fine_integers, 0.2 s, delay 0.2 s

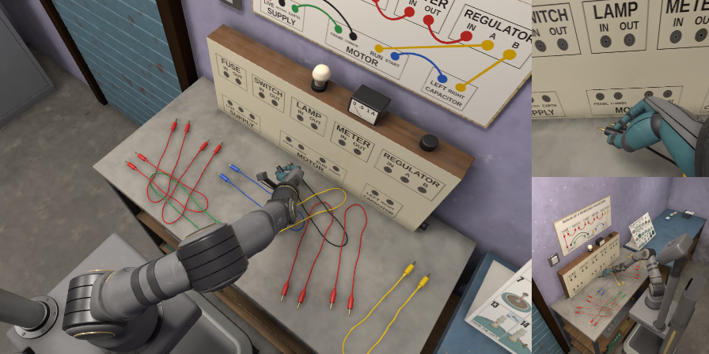R 589 -14 860, 24 70 -67, 95 -32 0, 2, tips 13 29 105, 13 50 106, 6 38 54. Base. Camera 144 -317 1739, 39 32 -86, 63 -78 0
58867,-1440,86047,-20371,-14582,-9047,223,1290,2912,10486,1303,5020,10574,566,3770,5350,0,0,0

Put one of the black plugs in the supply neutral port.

58714,-1419,86601,-20337,-14587,-9038,0,1334,3576,10325,1398,4438,10374,566,3750,5593,-8,9,3
